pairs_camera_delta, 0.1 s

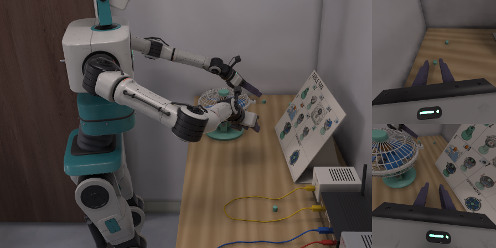R 253 14 1707, 45 26 85, 84 21 -50, 34. L 343 -152 2148, 79 44 42, 22 43 -88, 34. Base. Camera 917, -5 -89 -45

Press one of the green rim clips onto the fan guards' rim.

R: position x=+0 y=+0 z=+0 | L: position x=+14 y=+11 z=+7 rotation rx=+0.0 ry=+0.0 rz=-0.1 | base forward=+0 left=+0 turn_left=+0.0
